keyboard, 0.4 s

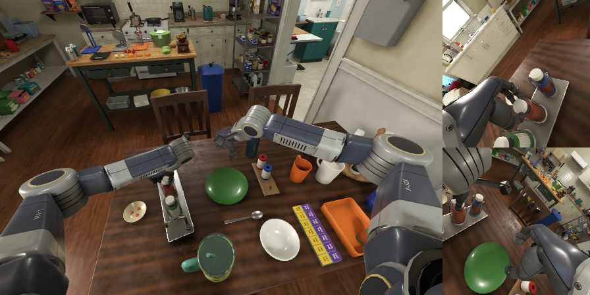R 16 489 459, 0 100 0, -58 0 81, 57, tips 15 11 124, 24 83 126, 6 83 125, -10 40 66, -22 39 60. L -234 598 406, 0 100 0, 98 0 -20, 26, tips 14 -24 124, 27 -66 126, 4 -65 126, -11 -43 56, -22 -42 51. Base. Camera 778, 0 71 70, 100 0 0

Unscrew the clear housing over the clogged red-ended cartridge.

L> a1 r1 w1 e37 z19 thumb 1 11 0 index -2 -11 0 middle 0 -12 0 ring 1 4 3 little 1 3 3
